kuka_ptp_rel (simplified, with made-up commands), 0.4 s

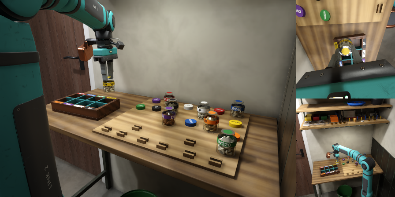R joints -24 -3 100 0 83 -71, 577 234 165, 0 -1 -100, -99 -10 0, 34. Camera -64 -295 331, 84 44 -31, 46 -89 -2

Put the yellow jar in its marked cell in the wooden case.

PTP_REL {A1 -1.81, A2 1.62, A3 -0.50, A4 -0.01, A5 -1.15, A6 1.81}
GRIP(24.7)
